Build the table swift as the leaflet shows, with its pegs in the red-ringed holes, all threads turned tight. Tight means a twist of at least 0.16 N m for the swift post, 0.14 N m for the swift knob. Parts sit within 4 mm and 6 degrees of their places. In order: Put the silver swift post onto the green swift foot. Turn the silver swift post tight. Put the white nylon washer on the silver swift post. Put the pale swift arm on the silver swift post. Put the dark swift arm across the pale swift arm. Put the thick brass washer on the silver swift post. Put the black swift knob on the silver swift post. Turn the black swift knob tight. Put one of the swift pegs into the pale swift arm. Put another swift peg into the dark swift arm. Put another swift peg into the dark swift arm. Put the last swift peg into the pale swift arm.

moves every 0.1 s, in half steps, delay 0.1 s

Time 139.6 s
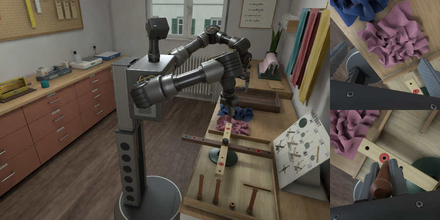C527 R600650523527596511537500407016e566559459 L630635587500600500541500409110e585550627

R504538502e510528507
R500518498e504512498
hold
hold
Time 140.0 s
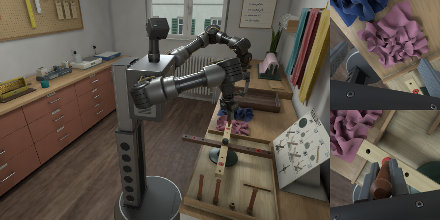C527 R601657524527596511538500408016e568566462 L630634587500600500541500409110e585550627

hold
hold
R500504498
R498508498
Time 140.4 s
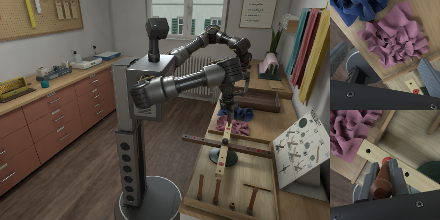C527 R601657524527596511538500408016e568566462 L630635587500600500541500409110e585550627

R496514500
R496518500
R498520500
R498518500
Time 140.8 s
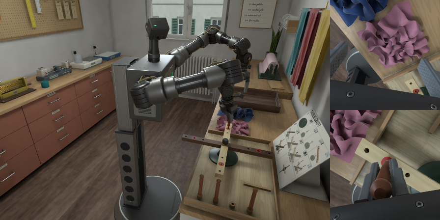C527 R600660524527596511538500408016e569568462 L630634587500600500541500409110e585550627

R500518500
R500516498
R500514498
R500510498
